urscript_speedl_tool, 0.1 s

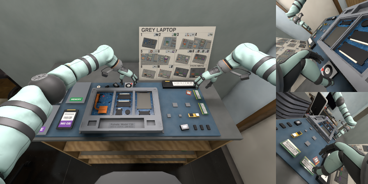R 330 446 406, 0 100 0, -100 0 -1, 39, tips 13 13 105, 20 65 105, 6 65 105. L -57 488 470, 0 100 0, -100 0 2, 60, tips 13 -3 105, 20 -76 106, 5 -76 105. Base. Head 0 43. Camera 527, 0 77 64, 100 0 0

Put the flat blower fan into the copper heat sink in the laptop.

speedl(in_tool([0.000, 0.000, 0.000, 0.00, 0.00, 0.00]), a=5) # right
rq_move(133) # right
set_thumb([0.000, 0.000, 0.000]) # right
set_index([0.000, 0.000, 0.000]) # right
set_middle([0.000, 0.000, 0.000]) # right
speedl(in_tool([-0.006, -0.001, 0.015, 0.00, 0.00, 0.00]), a=5) # left
rq_move(65) # left
set_thumb([0.000, 0.000, 0.000]) # left
set_index([0.000, 0.000, 0.000]) # left
set_middle([0.000, 0.000, 0.000]) # left
set_base([0.000, 0.000, 0.00])
set_head([0.00, 0.00])
